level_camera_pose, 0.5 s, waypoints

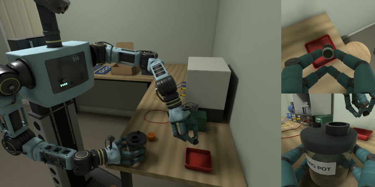R -41 524 577, 88 14 46, 46 -1 -89, 75, tips 19 -45 131, 19 47 131, -19 47 131, -19 -45 132. L 170 449 539, 37 85 -38, -68 -4 -74, 18, tips 18 17 131, 19 -18 131, -19 -7 128, -19 5 127. Base. Camera 1364, -2 42 91, 100 4 0
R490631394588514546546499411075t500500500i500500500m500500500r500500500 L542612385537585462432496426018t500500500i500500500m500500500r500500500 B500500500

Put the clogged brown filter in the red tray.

R490631394588513546546500411062t500543490i501438476m501438477r501559477 L551621384536586464430500428003t500489496i500518493m500507497r500494497
